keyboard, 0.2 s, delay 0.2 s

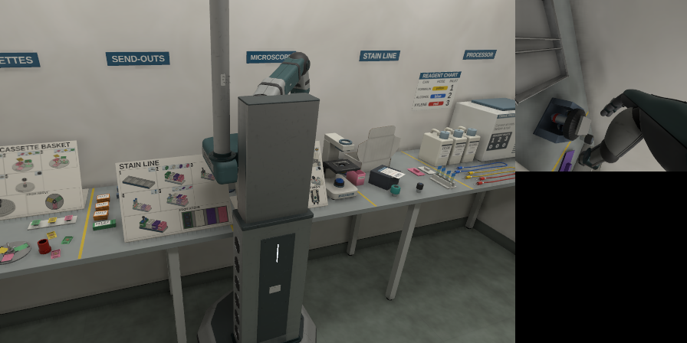R 317 689 1652, 71 67 20, -27 0 96, 78, tips 15 2 124, 15 91 126, 4 98 123. Base. Camera 796, 1 43 90, 100 -3 0

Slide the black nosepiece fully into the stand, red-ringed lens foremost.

> f15 s1 z2 middle 0 1 1
